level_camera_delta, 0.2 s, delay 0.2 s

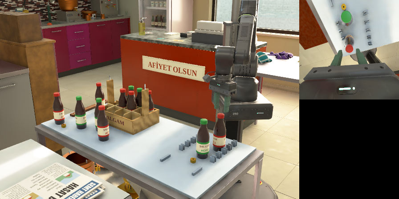R 295 511 1290, 0 100 0, -58 0 82, 43. Base. Camera 724, -1 34 94, 100 2 0

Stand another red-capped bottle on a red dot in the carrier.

R500505500500500500500 B500500500
